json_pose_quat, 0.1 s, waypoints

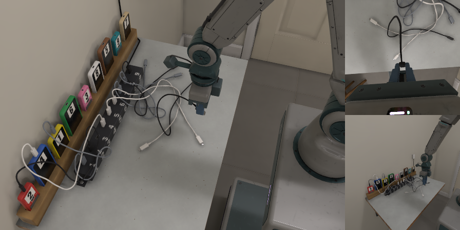R 390 -43 124, -1 -1 -100, 3 -100 1, 15. Base. Camera 281 528 891, 18 -55 -81, -95 -31 -1
{"arm": {"position": [0.390, -0.043, 0.124], "rotation": [0.005, 1.000, 0.015, -0.004], "gripper": 0.015}, "base": [0.000, 0.000, 0.000]}

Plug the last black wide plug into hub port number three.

{"arm": {"position": [0.396, -0.019, 0.126], "rotation": [0.003, 1.000, 0.020, -0.011], "gripper": 0.000}}
